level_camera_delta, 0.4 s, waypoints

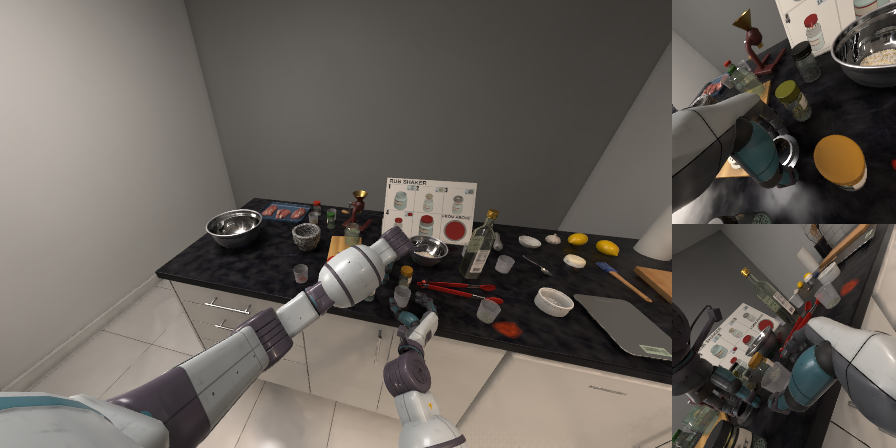R 237 602 511, -19 19 96, 98 0 20, 73, tips 21 11 154, 30 104 155, 6 105 154. L 172 623 667, 0 100 -2, 25 -2 -97, 62, tips 21 -15 153, 31 -96 155, 6 -98 155. Base. Camera 1556, 0 51 86, 100 0 0

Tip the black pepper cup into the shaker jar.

R495506527499500500499t500500500i500500500m500500500 L500502500500500500485t503464493i499522496m500514497 B500500500
